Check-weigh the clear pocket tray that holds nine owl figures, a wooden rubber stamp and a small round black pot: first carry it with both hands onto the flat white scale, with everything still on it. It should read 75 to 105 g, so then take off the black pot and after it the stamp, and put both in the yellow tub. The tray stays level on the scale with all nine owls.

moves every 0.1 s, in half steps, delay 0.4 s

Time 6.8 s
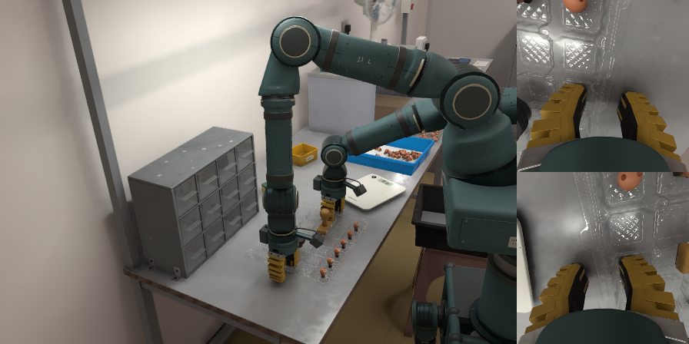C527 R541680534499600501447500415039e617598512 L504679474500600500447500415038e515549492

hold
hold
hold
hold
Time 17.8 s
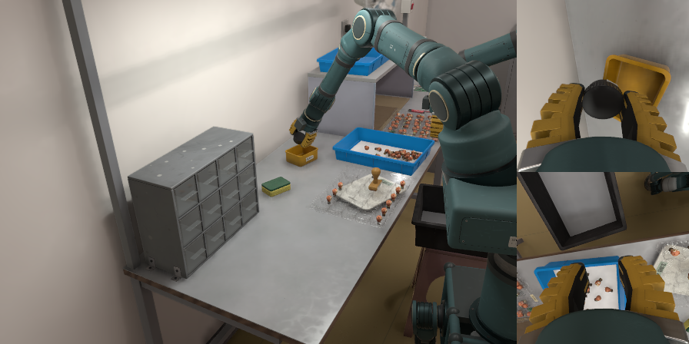C527 R631645590500600500447500415037e696563546 L526662635464584541555554437042e572559567

L502502500500536498500
L502504498500538498500
L502502500500538500500
L502502500500536500500
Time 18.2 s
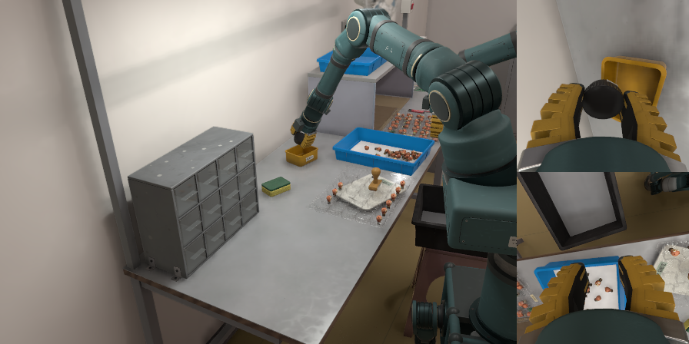C527 R631645590500600500447500415037e696563546 L526663635472584546542554427042e563558563

L502502500500536500500
L502504498500538498500
L502504500500538498500
L502502500500536500500
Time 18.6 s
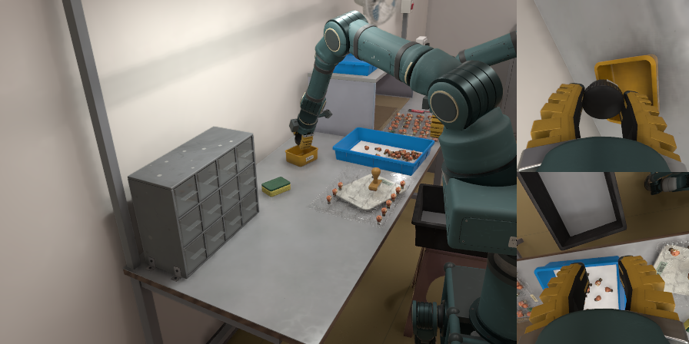C527 R631645590500600500447500415037e696563546 L527664635486584551521553418042e546561553

L504502499500536500500
L504502499500536498500
L502504500500538498500
L504504499500538500500
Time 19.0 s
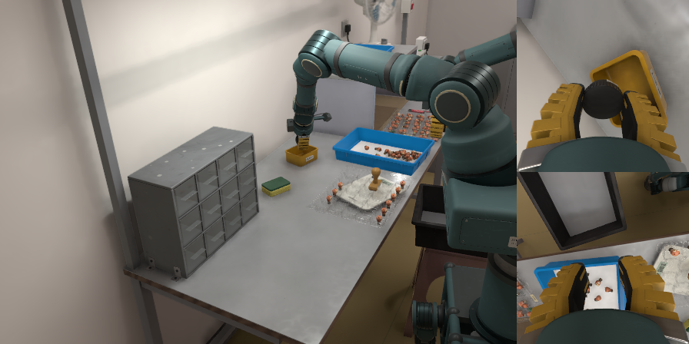C527 R631645590500600500447500415037e696563546 L527665635500585553498553415042e531573542

L504504499500538500500
L502502500500538500500
L502504500500538500500
L502504500498536500500
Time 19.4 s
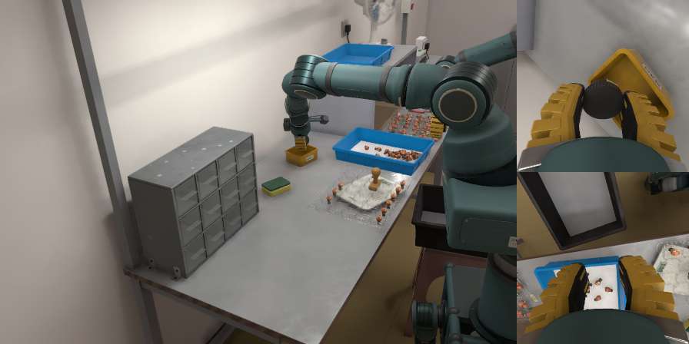C527 R631645590500600500447500415037e696563546 L527665635514585551476553418042e527585536

L504504499498536500500
L504506499498536500500
L502512500500532500500
L504518499500526500500
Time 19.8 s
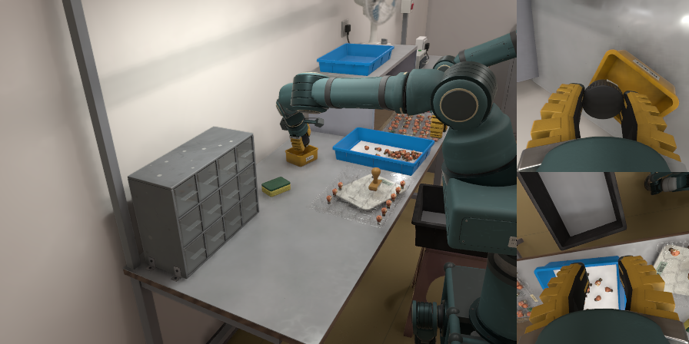C527 R631645590500600500447500415037e696563546 L528666635528585545455552428042e528593536

L502528500500514502500
L502532500
L500528500
L500520500500500500510
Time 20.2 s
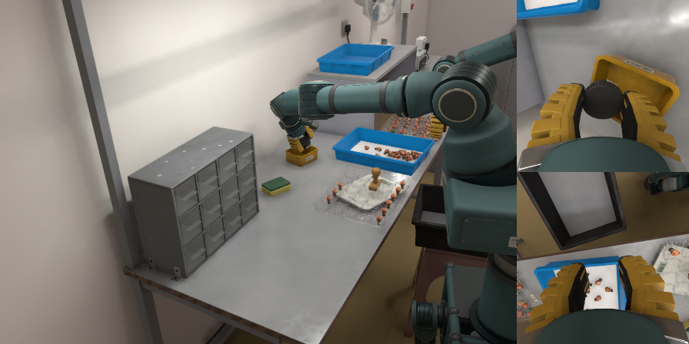C527 R631645590500600500447500415037e696563546 L528667635537586537440552439042e532598540

L500510500500500500507
L498504500
hold
hold
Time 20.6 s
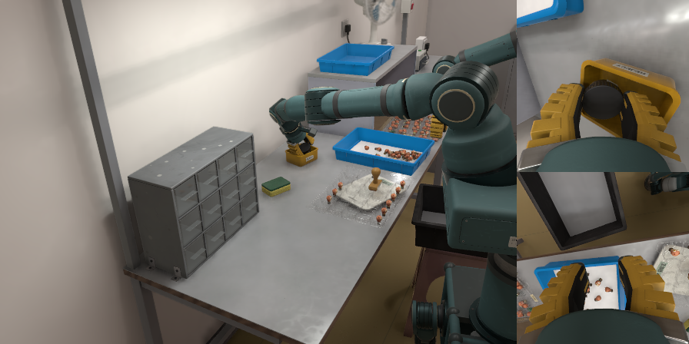C527 R631645590500600500447500415037e696563546 L529673634538586534436551443042e536602543

hold
hold
hold
L498482498
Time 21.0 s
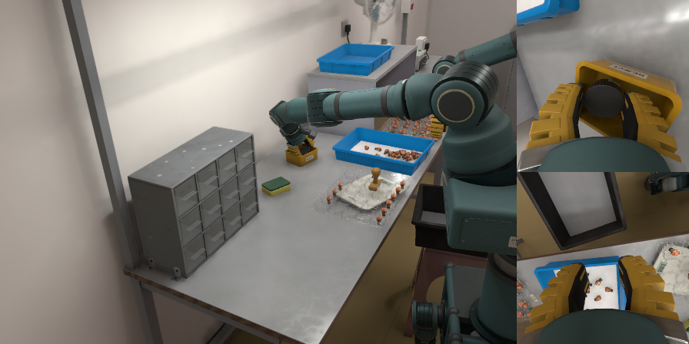C527 R631645590500600500447500415037e696563546 L529675634538586534436552443049e537604543

L495464495
L493442493
L495428493e469444483
L498410488
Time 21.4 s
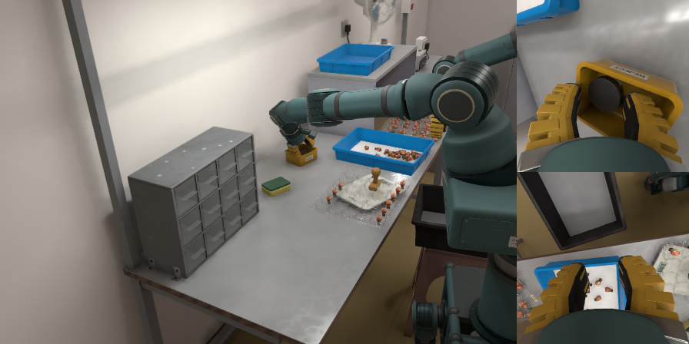C527 R631645590500600500447500415037e696563546 L529675634538586534436551443049e536603543

L507408481498500500500
L521430462492496503500
L539462444489492508500
L550484428486490511500
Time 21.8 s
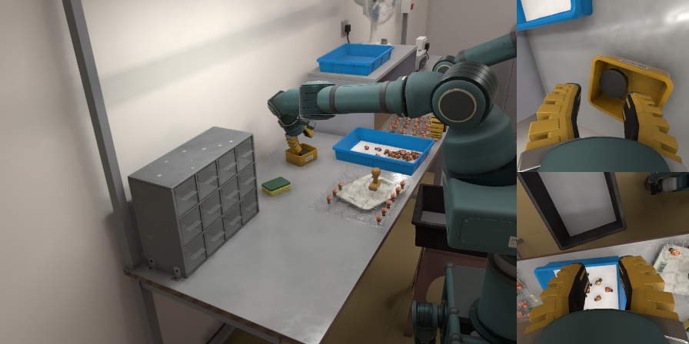C527 R631645590500600500447500415037e696563546 L527661633538586535436551443049e529591538

L558492416484490511500
L561496412484490511500
L561496410484490511500
L561496412484490513500
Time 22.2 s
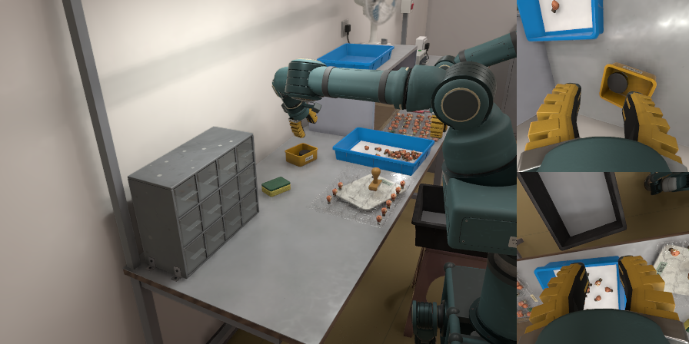C527 R631645590500600500447500415037e696563546 L533649624533589531436545438049e522574528

L561496412484490513500
L562494416484490511500
L562494414484488511500
L560494416484488511500
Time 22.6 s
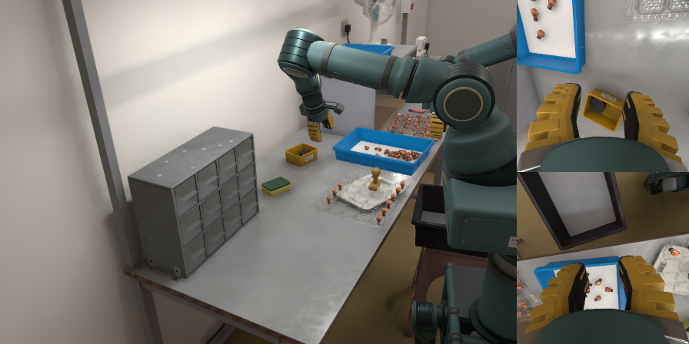C527 R631645590500600500447500415037e696563546 L546648605522595523438532428049e522555522

L562496414482490513500
L560496414482490513500
L555496421486490511500
L550502430487492508500
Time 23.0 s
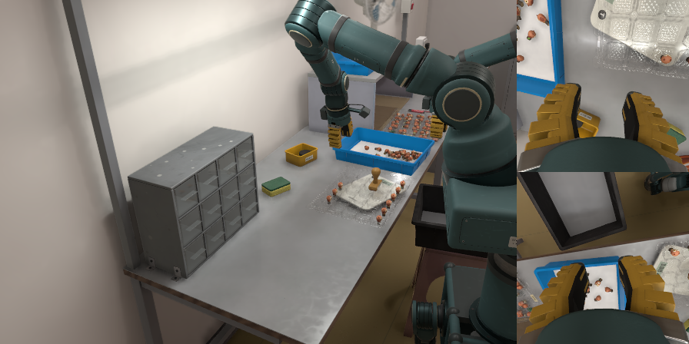C527 R631645590500600500447500415037e696563546 L558646586512598514443518420049e529539523

L544510439491494506500
L532514453494496503500
L524516465
L511510482
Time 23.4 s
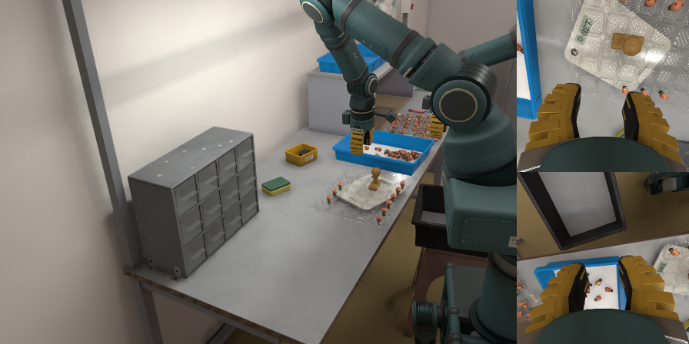C527 R631645590500600500447500415037e695563546 L571646568502600503448504415049e537530526

L505504495
hold
hold
L498516500
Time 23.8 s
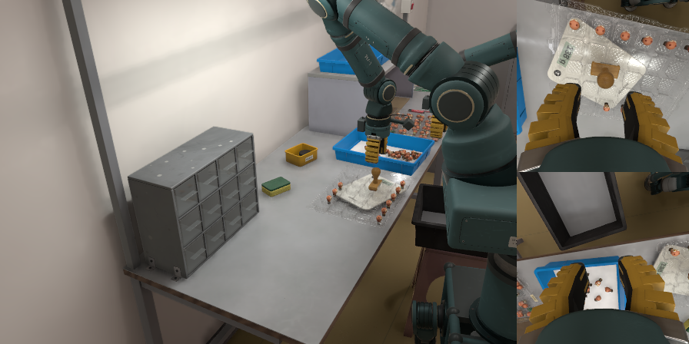C527 R631645590500600500447500415037e696563546 L577648559500600500450500414049e538531528

L500532500
L500544500
L500544500
L500538498
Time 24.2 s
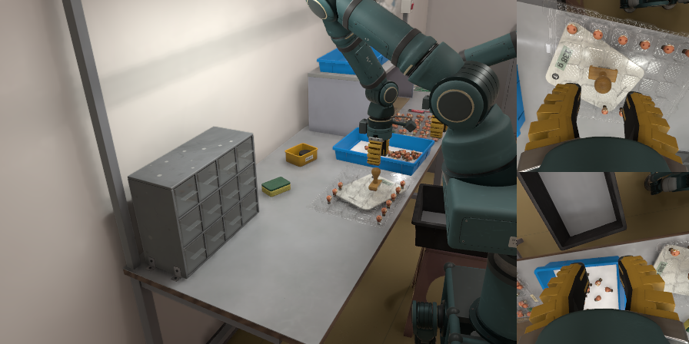C527 R631645590500600500447500415037e696563546 L577649558500600500450500414049e538532529

L500528500
L500516500
hold
hold
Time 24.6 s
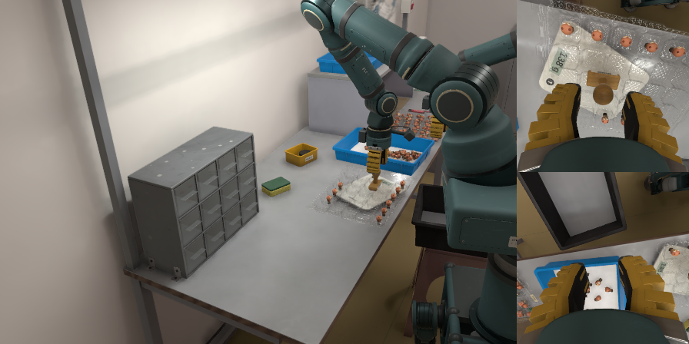C527 R631645590500600500447500415037e696563546 L577658558500600500450500414049e536541534

L500500500500500500466
L500500500
hold
hold
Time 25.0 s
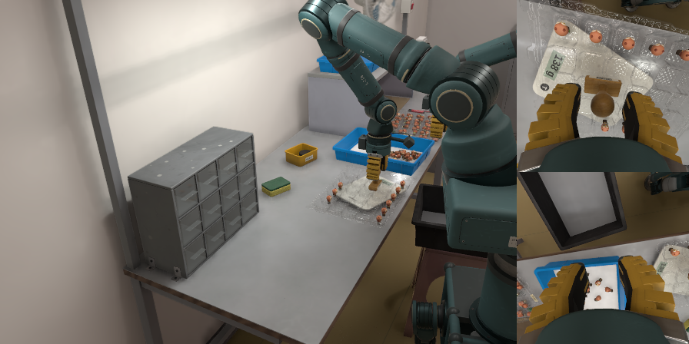C527 R631645590500600500447500415037e696563546 L577661558500600500450500414049e535543535

hold
hold
hold
L500500500500500500494
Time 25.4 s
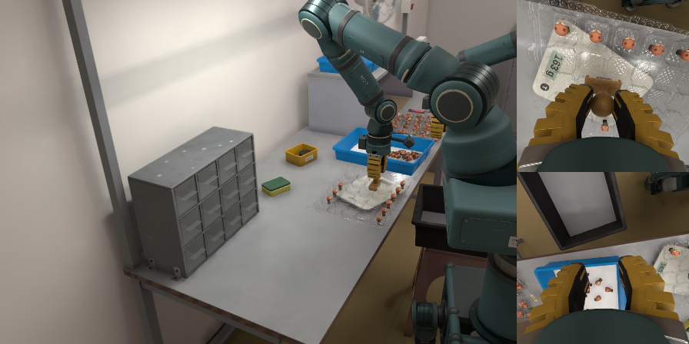C527 R631645590500600500447500415037e696563546 L577661558500600500450500414023e535543535

hold
hold
hold
hold
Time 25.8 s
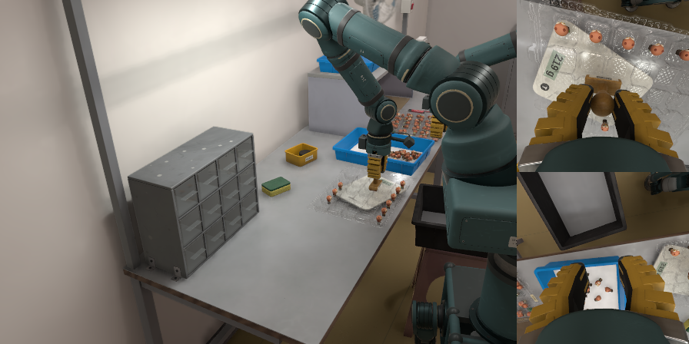C527 R631645590500600500447500415037e696563546 L577661558500600500450500414023e535543535

L500484500e501488492
L498466502e505468483
L490450512e512452477
L482450524500498500500
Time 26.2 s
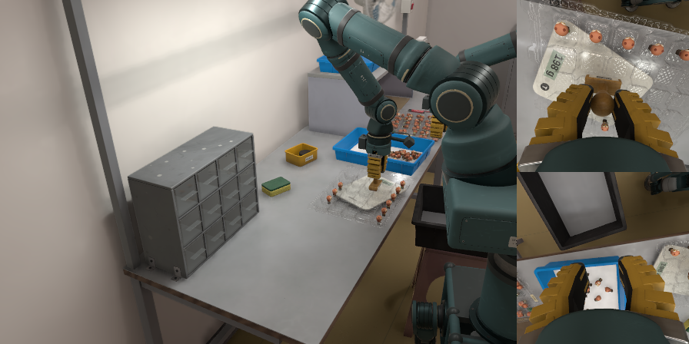C527 R631645590500600500447500415037e696563546 L577661558500600500450500414023e535543535

L473464531500486500500
L472488536500472500500
L462500550500464500500
L450504562500462500500
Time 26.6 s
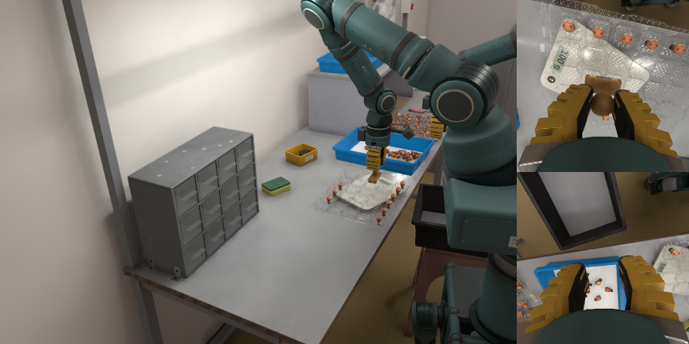C527 R631644590500600500447500415037e695562546 L575652561500600500450500413023e537534530

L445504567500464500500
L447504565500464500500
L445504567502464502500
L445504567502462502500e488534510
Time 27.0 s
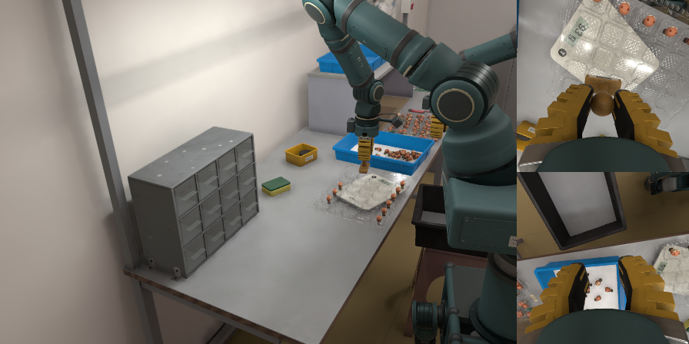C527 R632645590500600500447500415037e696563546 L567650571500600500472500404023e536535530

L445504567500462500500
L447504567500462500500
L447502569500464502500
L447504567500464502500
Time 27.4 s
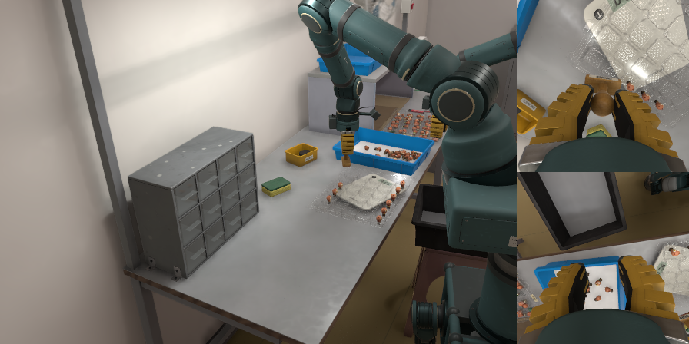C527 R631645590500600500447500415037e696562546 L555651586500600500499500400023e534541532

L445504567502464500500
L447504567502464500500
L447504567500462502500
L447504567500462502500
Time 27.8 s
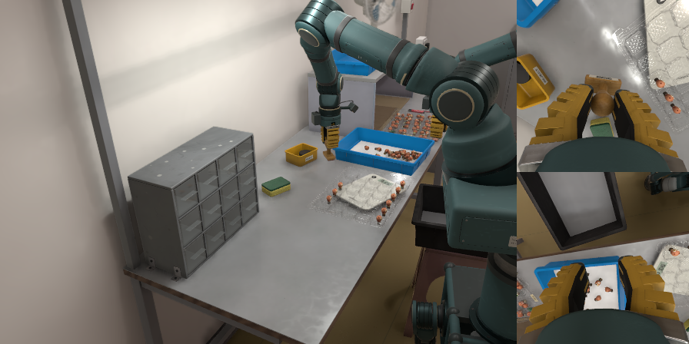C527 R632645590500600500447500415037e696562546 L544652600500600499527499404023e533549536

L453502557500464502500
L460504550500468502500
L465510545502478502500
L465516545502488500500
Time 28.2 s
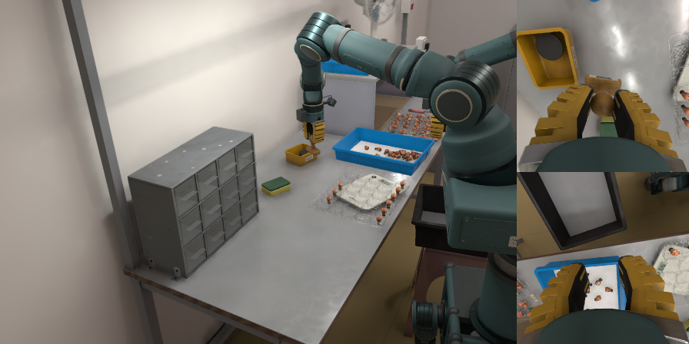C527 R631645590500600500447500415037e696562546 L533653614500600500552499415023e535560543

L469518540
L475518531
L487512517
hold
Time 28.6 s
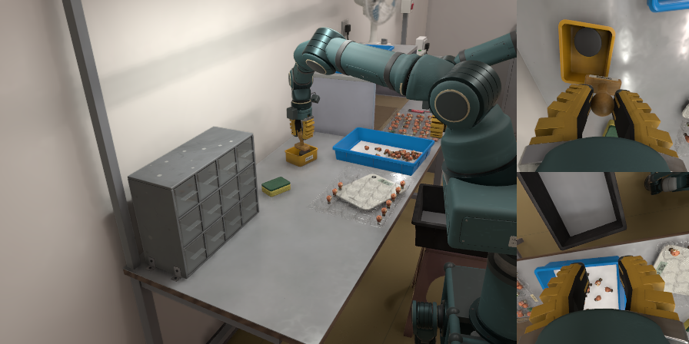C527 R631645590500600500447500415037e696562546 L524655625500600500566500425023e539571549

hold
hold
L498514500
L498530500
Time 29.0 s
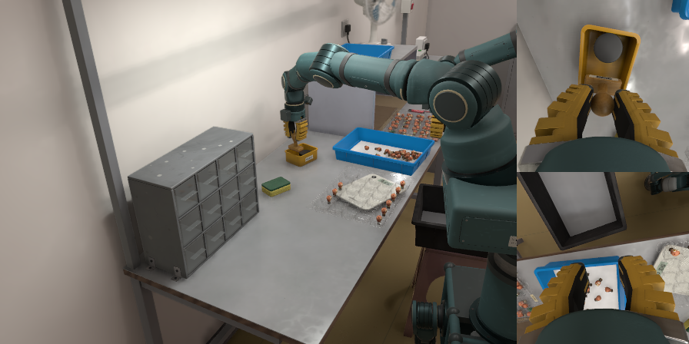C527 R631645590500600500447500415037e696562546 L521658629500600500567500425023e542578553

L500536500
L500534500
L502530500
L502528500
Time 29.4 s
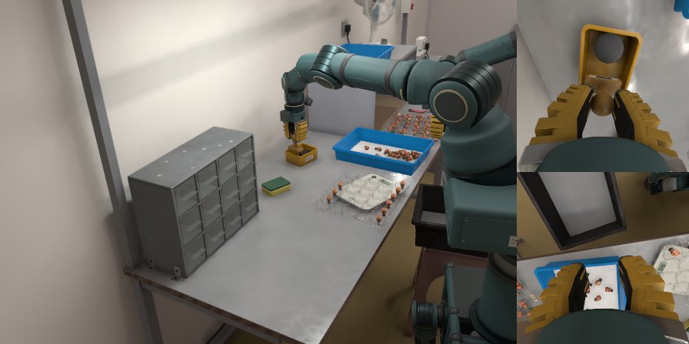C527 R631645590500600500447500415037e695563546 L521661629500600500567500425023e543581553

L500522500
L500516500
L500508500
hold
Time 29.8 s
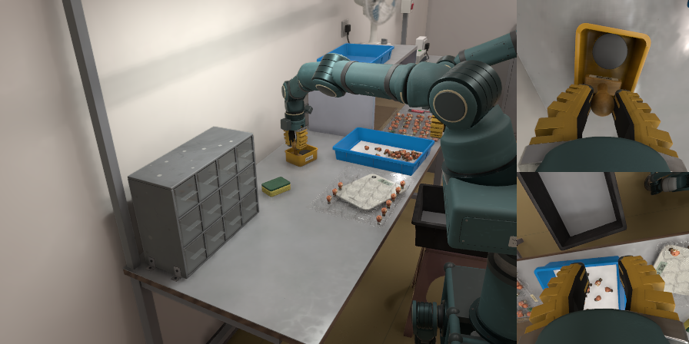C527 R631645590500600500447500415037e695562546 L521667629500600500566500425023e544586554

hold
L500500500500502500512
hold
hold
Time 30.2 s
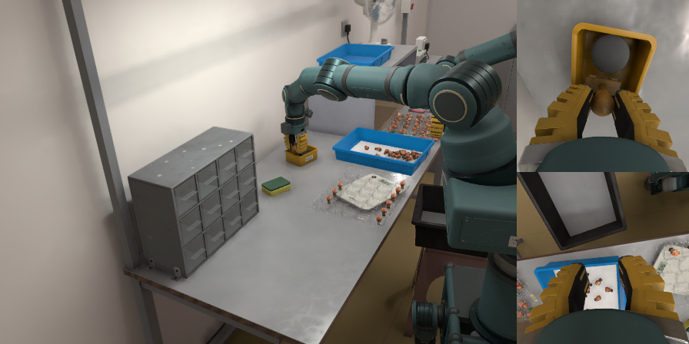C527 R631645590500600500447500415037e695562546 L521670629500600500566500425023e545588554

hold
hold
hold
L500498500
L500488500
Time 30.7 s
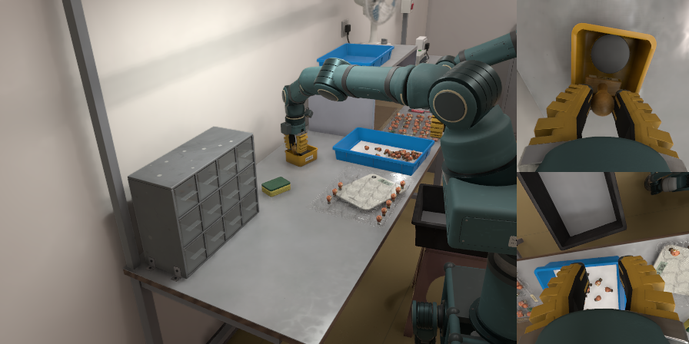C527 R631645590500600500447500415037e695563546 L521670629500600500566500425032e545588554

L500472500
L500452498
L503438493500500500511
L511428482
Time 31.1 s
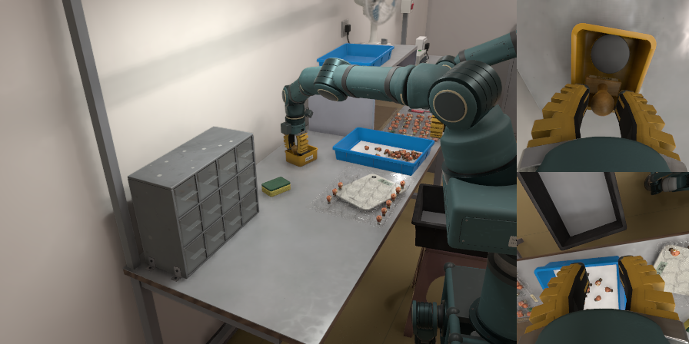C527 R631645590500600500447500415037e695563546 L521669629500600500566500425033e545587554

L519430468500500500522
L523438459
L524446455498498498504
L520462464
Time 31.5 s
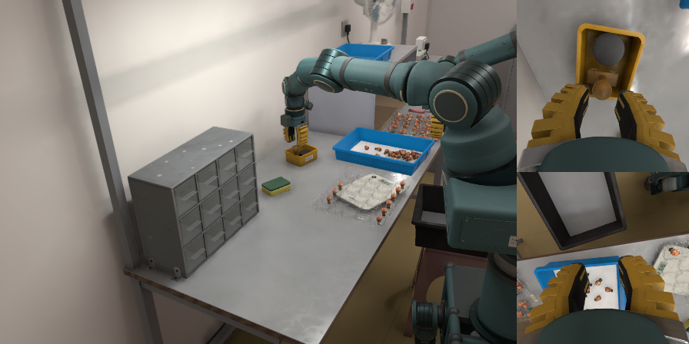C527 R631645590500600500447500415037e695563546 L522658628500600500566500425033e540575551

L514476475
L506488487500500500500
hold
hold
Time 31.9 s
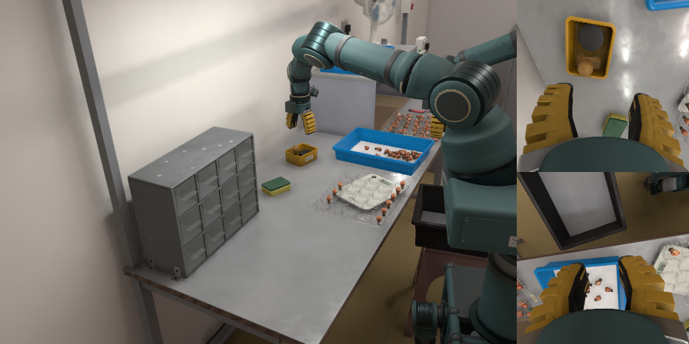C527 R632645590500600500447500415037e695563546 L526646619500600500566500425062e535559543

hold
L502500500
hold
hold
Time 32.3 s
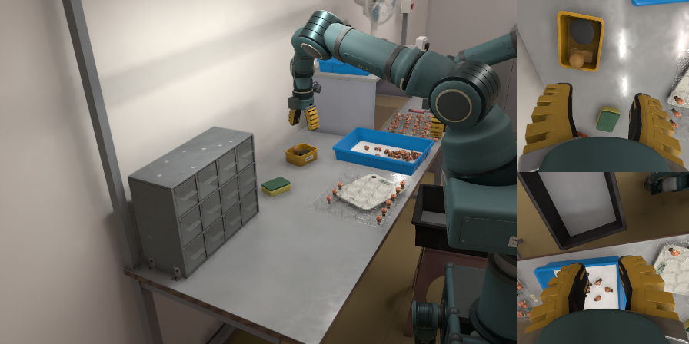C527 R631645590500600500447500415037e695563546 L528643617500600500566500425062e535556542

hold
hold
hold
hold
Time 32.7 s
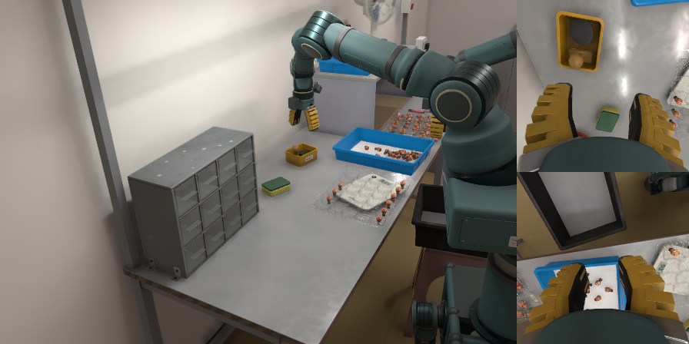C527 R631645590500600500447500415037e695562546 L528643617500600500566500425062e535556542

hold
hold
hold
hold
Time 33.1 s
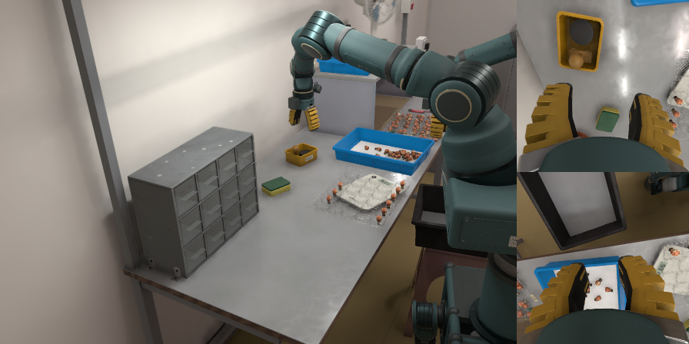C527 R631645590500600500447500415037e695562546 L528643617500600500566500425062e535556542

hold
hold
hold
hold
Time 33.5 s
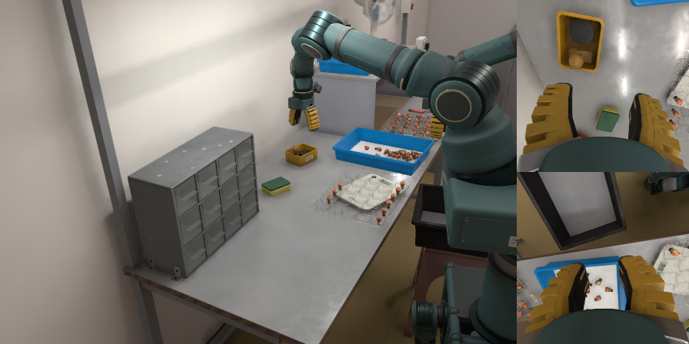C527 R631645590500600500447500415037e695562546 L528643617500600500566500425062e535556542

done
